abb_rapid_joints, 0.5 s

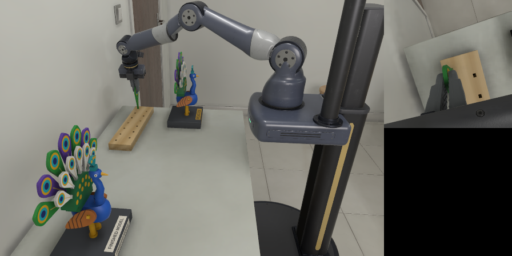R joints 19 77 31 -17 69 79, 680 -270 890, -3 -27 -96, -100 3 2, 6. Torso joints 576. Base. Camera 297 1065 1392, 8 -88 -46, -100 -9 0
MoveAbsJ [18.6,77.4,31.0,-16.6,68.8,79.0], vmax, fine, tool0;
g_MoveTo 6.4;
Set_torso [576.3];
Set_base [0.0,0.0,0.0];

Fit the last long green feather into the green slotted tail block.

MoveAbsJ [18.6,75.1,31.3,-16.4,70.6,78.4], vmax, fine, tool0;
Set_base [0.0,-0.1,0.0];
